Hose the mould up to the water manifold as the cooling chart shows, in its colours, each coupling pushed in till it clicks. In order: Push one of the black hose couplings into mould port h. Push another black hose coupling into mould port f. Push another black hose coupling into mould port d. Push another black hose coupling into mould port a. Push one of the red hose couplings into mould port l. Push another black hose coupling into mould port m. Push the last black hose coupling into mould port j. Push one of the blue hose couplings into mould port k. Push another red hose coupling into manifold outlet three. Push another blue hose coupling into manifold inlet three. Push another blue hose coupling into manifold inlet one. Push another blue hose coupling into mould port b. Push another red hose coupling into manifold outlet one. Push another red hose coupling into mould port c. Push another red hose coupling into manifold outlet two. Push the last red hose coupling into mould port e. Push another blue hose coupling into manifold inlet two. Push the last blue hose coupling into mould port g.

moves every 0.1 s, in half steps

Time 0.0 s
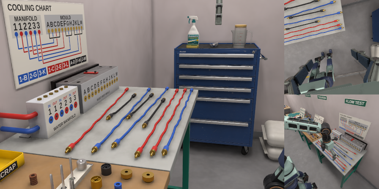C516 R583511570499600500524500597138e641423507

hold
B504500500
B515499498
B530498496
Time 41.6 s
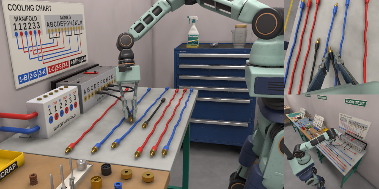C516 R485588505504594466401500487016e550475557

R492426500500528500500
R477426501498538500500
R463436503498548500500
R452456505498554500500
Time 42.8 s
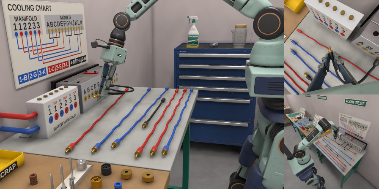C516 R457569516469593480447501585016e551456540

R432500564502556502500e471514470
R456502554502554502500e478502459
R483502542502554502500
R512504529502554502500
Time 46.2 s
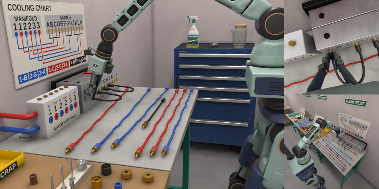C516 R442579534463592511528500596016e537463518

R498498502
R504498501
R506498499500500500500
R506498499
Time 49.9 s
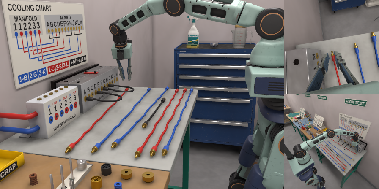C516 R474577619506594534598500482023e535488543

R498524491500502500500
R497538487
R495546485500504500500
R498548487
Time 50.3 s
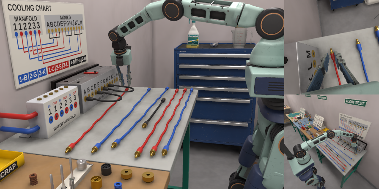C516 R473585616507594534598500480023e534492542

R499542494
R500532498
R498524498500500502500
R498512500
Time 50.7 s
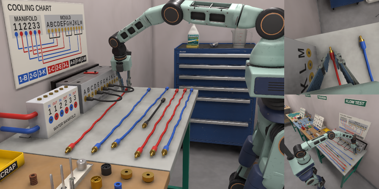C516 R473592616507594534598500480023e533496541

hold
hold
R502504500
R502502500500500500490
R502502500500500500490
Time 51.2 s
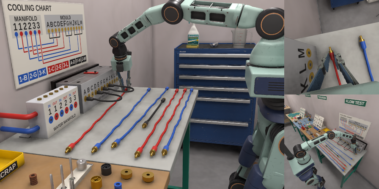C516 R473592616506594534598501480017e533495541

R502502500498500498480
hold
R500498500500500500500
R500486500500498500500
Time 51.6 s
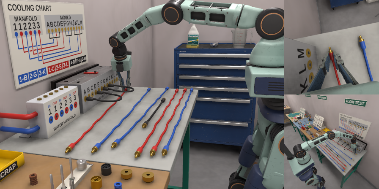C516 R473592616507594533598500480016e533496542

R500468500500494500500
R500444500500486500500
R500426500500480500500
R500426498500468500500
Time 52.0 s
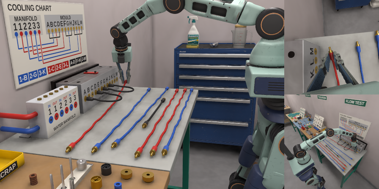C516 R473581616503594534599500490016e535485540

R500434498500454500500
R502452498498448498500
R505470497498448498500
R503486496498446500500
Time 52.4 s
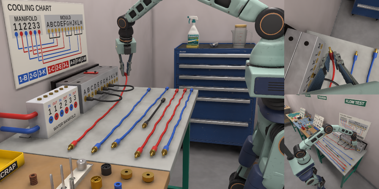C516 R474570615489594533595500532016e541470540

R503492496498446502500
R505496497498446500500
R505500497498446500500
R503504496498446500500e547486548
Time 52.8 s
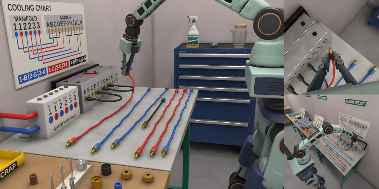C516 R474569614477594526574500568016e550463547

R503504496498446502500
R502504498498448502500
R500508498500450500500
R492524500500456500500
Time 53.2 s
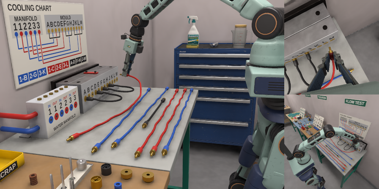C516 R474571614469594515542499591016e558463558

R481538504500466500500
R478540506498478500500
R481532504500488500500
R489516502
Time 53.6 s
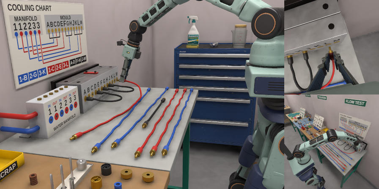C516 R470578615467594510529500596016e558473564

R498504500
hold
hold
hold
R500500500500498500500
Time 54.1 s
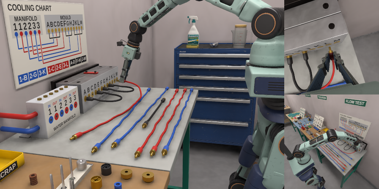C516 R470579615467594510529500596016e557473564

hold
hold
hold
R496498501
R489498502500498500500
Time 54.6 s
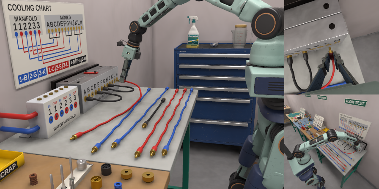C516 R470578615467594510528500596016e557474564

R487500502
R487500503
R489500504
R489500504
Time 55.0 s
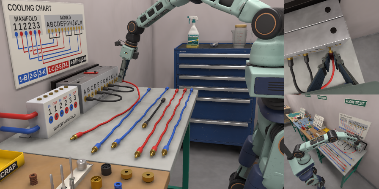C516 R467579615467594509527500596016e556477564

R491498502
hold
hold
hold
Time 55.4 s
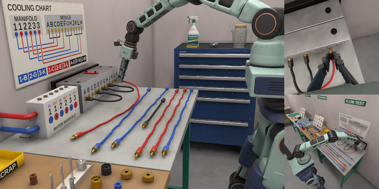C516 R467579616468594509527500596016e555477564

R487498505
R476496507502500502500
R472496509501500504500
R472494509
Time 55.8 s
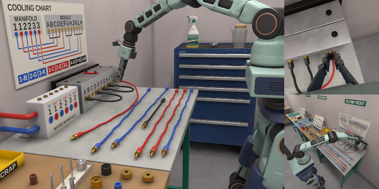C516 R465578616468594508527501596016e554480564

hold
hold
R489496504
R498498502503500505500
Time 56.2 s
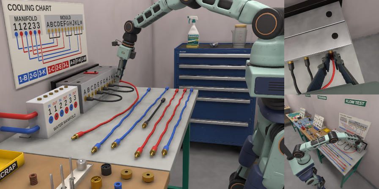C516 R464579616467594509527500596016e553481564

R502500500502500502500
R506500499
hold
hold
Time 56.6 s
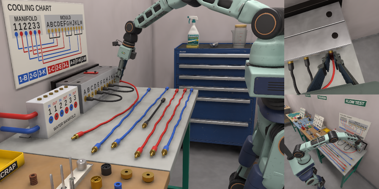C516 R464579616466594509527500596016e554479564

R506500499500500498510
R506500499500500498507
R504500499
hold
R500498500
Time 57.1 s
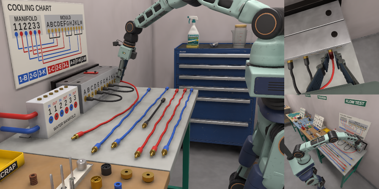C516 R465579616467594510527500596023e554479564

R502486498500502500500
R507470497500508500500
R518454489500516500500
R531448478500526500500
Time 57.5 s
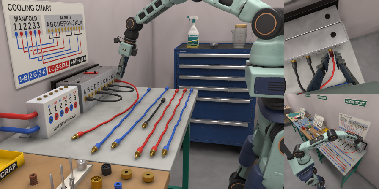C516 R467573615468594512533500594023e556472561

R547464461500538500500
R560486447500548500500
R567496444500552498500
R569498443498554498500
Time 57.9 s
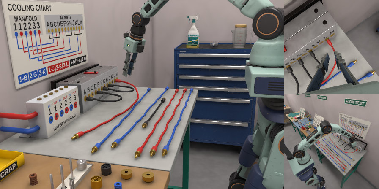C516 R477568606472594521559500581023e557454547

R571500441498556498500
R571500441500556498500
R569500441500554498500
R569500441500554498500
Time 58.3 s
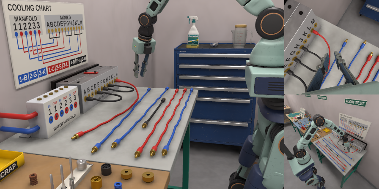C516 R495568591484594531589501545023e556444528

R569502443500554498500
R569504441500556498500
R567512440501554496500
R565524444501552496500
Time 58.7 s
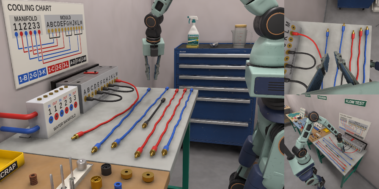C516 R510569578497594534600501505023e555441511

R557532452500544498500
R547532461500536498500
R535526470500528498500
R520518480500518498500
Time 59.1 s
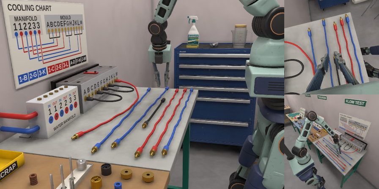C516 R521576569508594534597501476023e551444502

R510510490498508500500
R503502496498502500500
hold
hold
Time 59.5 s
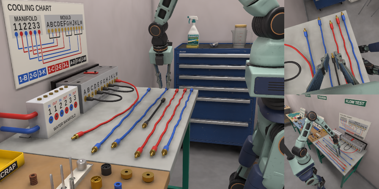C516 R522577568509594533596500472023e551444501

R500500500
hold
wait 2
R497510493
R495524487500502500500
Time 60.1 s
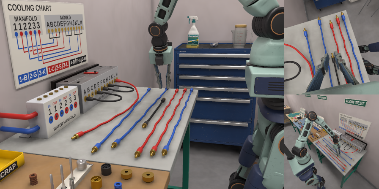C516 R522578568509594533596500472023e550445501

R490538480
R489546475500504500500
R492546478
R495542487
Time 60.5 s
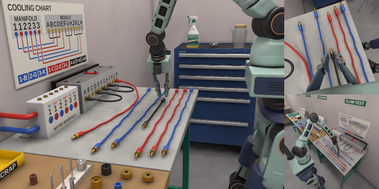C516 R520586563511594532595500470023e544451499

R497534493
R500526498
R500514500
hold
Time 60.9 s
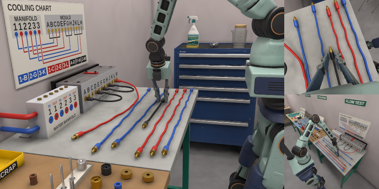C516 R520592562510594533595500470023e541455499

hold
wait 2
R502506500
R502510500
hold
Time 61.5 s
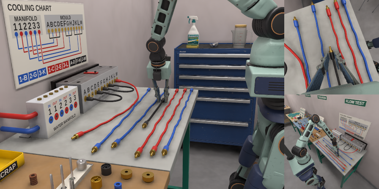C516 R520592562510594533595500470023e541455499

hold
R500506500
R500502500500500498490
R500502500500500500490
R502502500500500500477
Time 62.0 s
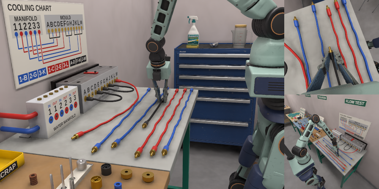C516 R519592562510594533595501470016e541455499

hold
hold
hold
R502498500
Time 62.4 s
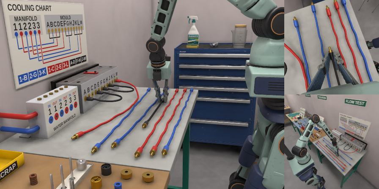C516 R520592562510594533595500470016e541455499

R500486500500498500500
R498470500500494500500
R498450502500488500500
R494432507500482500500e546450505
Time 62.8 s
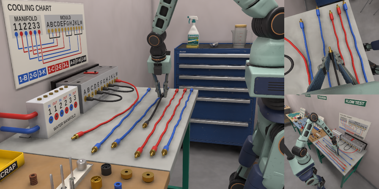C516 R519584562508594533597500477016e545450498

R483426525500470498500e549448522
R468432547500460498500e543458539
R454450564500454500500e531474557
R448468573500450500500
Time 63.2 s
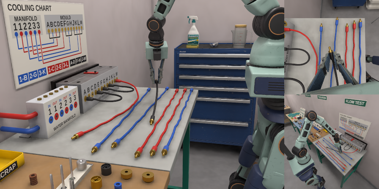C516 R512571573498594535600500508016e555441506

R445482579500448500500
R446490577500448502500
R446498577500446502500
R446502577500446502500
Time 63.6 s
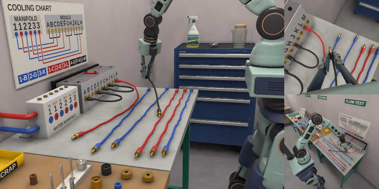C516 R500569590485594531589499546016e558442525

R446504577498448502500
R443504578498446502500
R444504576500446502500
R446504575499448504500
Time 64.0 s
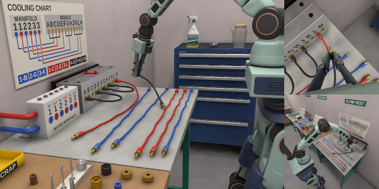C516 R488569608474594522563499578016e562451548

R447506571499450504500
R450512567500452502500
R453528552500460502500
R456540536502470502500
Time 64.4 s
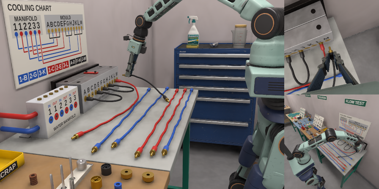C516 R477573621468594511534500594016e564468565

R466538518502482502500
R478530506502490502500
R490518500
hold
